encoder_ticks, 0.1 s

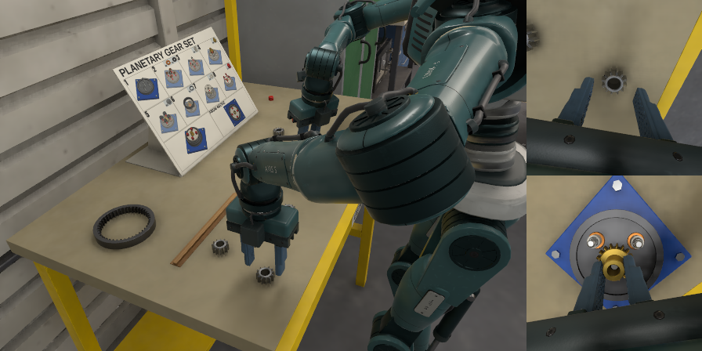R joints 71 12 -94 108 -121 95 -51, 360 5 82, 19 -11 -98, -53 -85 -1, 24. L joints 80 87 -113 123 70 -63 -49, 297 380 43, 0 0 -100, -100 0 0, 49. Torso joints 491. Base. Camera 58 828 563, 39 -74 -55, -90 -44 -4
2852,2181,973,3274,677,3134,1464,24,2959,3036,764,3443,2846,1328,1488,49,491,0,0,2048

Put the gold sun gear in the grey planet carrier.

2848,2181,969,3271,671,3130,1463,13,2959,3035,764,3443,2846,1328,1488,49,491,0,0,2048
